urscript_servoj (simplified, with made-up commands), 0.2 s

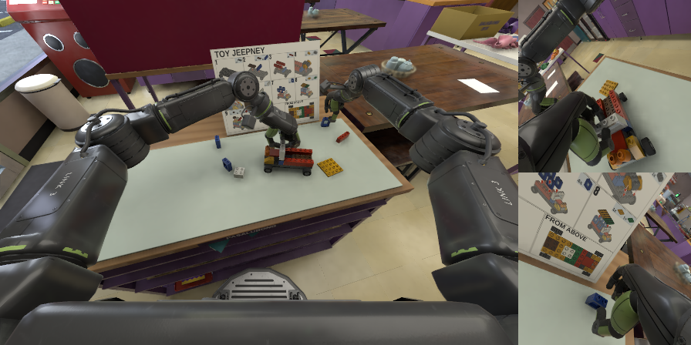R joints 85 29 -83 43 75 -54 15, 721 -287 53, -1 -1 -100, 100 3 -1, 22, tips 17 21 107, 17 73 107, 6 43 74, -10 40 66, -21 39 59. L joints 84 15 -80 75 104 -62 -38, 505 -77 87, 3 -6 -100, 4 100 -6, 3, tips 18 -33 106, 19 -59 108, 7 -44 63, -10 -43 56, -22 -42 51. Torso joints 277. Base. Head 0 52. Camera 99 -1 478, 61 0 -79, 0 -100 0
right: servoj([1.4872, 0.4989, -1.4498, 0.7439, 1.3027, -0.9498, 0.2563])
right: rq_move(197)
right: set_thumb([0.017, 0.021, 0.107])
right: set_index([0.017, 0.073, 0.107])
right: set_middle([0.006, 0.043, 0.074])
right: set_ring([-0.010, 0.040, 0.066])
right: set_little([-0.021, 0.039, 0.059])
left: servoj([1.4716, 0.2572, -1.4036, 1.3125, 1.8225, -1.0777, -0.6561])
left: rq_move(246)
left: set_thumb([0.018, -0.033, 0.106])
left: set_index([0.019, -0.059, 0.108])
left: set_middle([0.007, -0.044, 0.063])
left: set_ring([-0.010, -0.043, 0.056])
left: set_little([-0.022, -0.042, 0.051])
set_torso([0.277])
set_base([0.000, 0.000, 0.0000])
set_head([-0.0001, 0.9077])

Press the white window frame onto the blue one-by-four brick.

right: rq_move(196)
right: set_little([-0.021, 0.039, 0.060])
left: servoj([1.4695, 0.2574, -1.4042, 1.3123, 1.8214, -1.0764, -0.6571])
left: rq_move(255)
left: set_thumb([0.019, -0.038, 0.104])
left: set_index([0.020, -0.052, 0.104])
left: set_middle([0.007, -0.045, 0.063])
left: set_little([-0.022, -0.042, 0.050])
